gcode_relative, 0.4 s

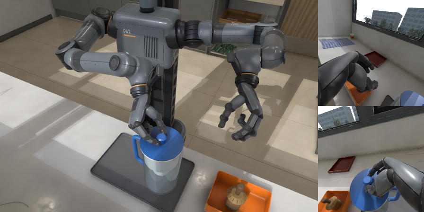R 602 251 237, 16 71 -68, 94 -33 -11, 11, tips 17 26 123, 25 63 124, 6 45 64, -14 43 57. L 549 441 291, 61 -43 -67, -59 -81 -1, 34, tips 17 -22 123, 26 -72 125, 6 -72 125, -13 -40 67. Camera 1010 395 765, -69 -24 -68, -33 94 0

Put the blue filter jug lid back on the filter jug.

T1 G91 G1 X-0.5 Y0.2 Z-4.0 A0.0 B0.0 C0.0 S0.0
T2 G91 G1 X0.0 Y0.0 Z0.0 A0.0 B0.0 C0.0 S34.0
